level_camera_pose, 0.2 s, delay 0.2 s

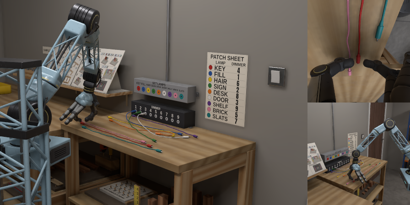R -392 552 2304, -22 97 11, -73 -8 -68, 23, tips 0 -24 158, 30 125 157, 0 22 160, -30 122 160. Base. Camera 573, 0 19 98, 100 -1 0
R402638826478597511427492432023t500500500i500500500m500500500r500500500 B500500500

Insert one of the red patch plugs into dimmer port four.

R400641823477597510432492427023r500504496
